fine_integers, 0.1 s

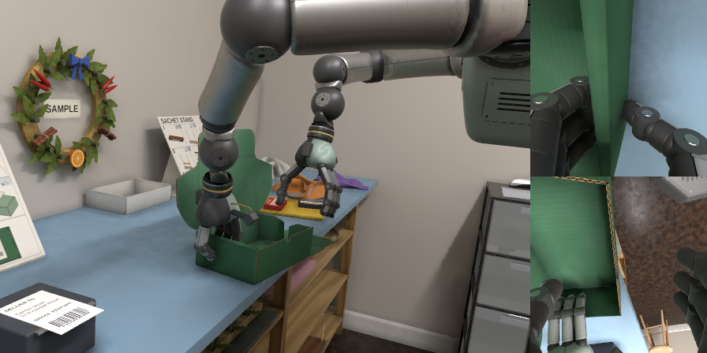R 427 -21 143, 5 28 -96, -99 16 0, 101, tips 0 -62 145, 23 58 147, 0 57 147, -23 60 147. L 564 129 40, 9 -23 -97, 23 95 -20, 4, tips 0 11 143, 23 -12 145, 0 -11 145, -23 -10 145. Base. Camera 115 974 391, 38 -91 -18, -91 -40 8
42663,-2100,14339,-18844,22148,2733,10119,0,-6156,14543,2303,5808,14690,0,5733,14675,-2303,5962,14706,56386,12886,4011,3389,29861,-3344,375,0,1051,14339,2303,-1186,14476,0,-1094,14533,-2303,-1022,14536,0,0,0

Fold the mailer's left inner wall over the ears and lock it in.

42320,2938,14098,-19703,23209,1326,9546,0,-5874,14539,2303,5522,14692,0,5450,14677,-2303,5571,14706,56324,12989,3926,3397,29863,-3325,0,0,-1046,13153,2303,-51,13999,0,-55,14129,-2303,-184,14211,-8,3,1
